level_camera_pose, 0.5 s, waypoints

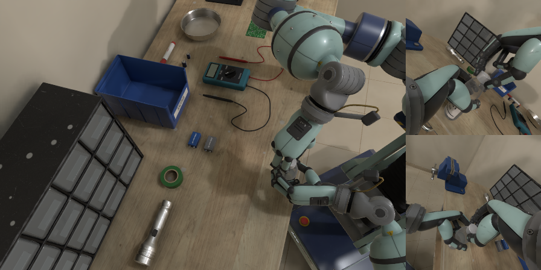R 127 635 271, 0 100 0, -80 1 -60, 16, tips 15 31 124, 24 64 125, 6 61 125, -10 43 56. L 121 693 286, -40 31 86, 91 0 42, 17, tips 16 -30 123, 24 -61 124, 7 -63 124, -10 -43 56. Camera 771, -10 87 48, 99 12 0
R532659318500600500420501440016t500500500i500500500m500500500r500500500 L530673322460531586591500542017t500500500i500500500m500500500r500500500

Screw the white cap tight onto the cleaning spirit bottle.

R531659318500600500400500499017t501500500m500501500r500499500 L530674322460531586591500542003t498482494i499506498m499513493r500501500
